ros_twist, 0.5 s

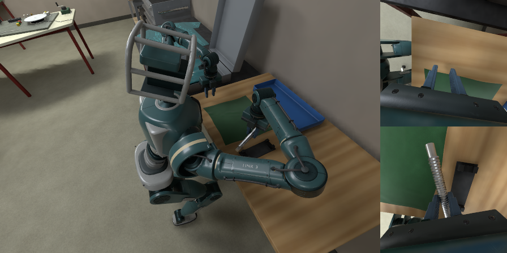R 343 -148 71, -1 -1 -100, 41 -91 1, 22. L 297 192 58, -1 0 -100, 100 -5 -1, 30. Base. Camera -44 -518 710, 18 62 -76, 93 -36 -7

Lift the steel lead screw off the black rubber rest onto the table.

right_twist: {linear: {x: -0.024, y: 0.122, z: -0.005}, angular: {x: 0.00, y: 0.00, z: 0.69}}
right_gripper: {position: 0.000}
left_twist: {linear: {x: 0.000, y: 0.000, z: 0.000}, angular: {x: 0.00, y: 0.00, z: 0.00}}
left_gripper: {position: 0.030}
cmd_vel: {linear: {x: 0.000, y: 0.000}, angular: {z: 0.000}}
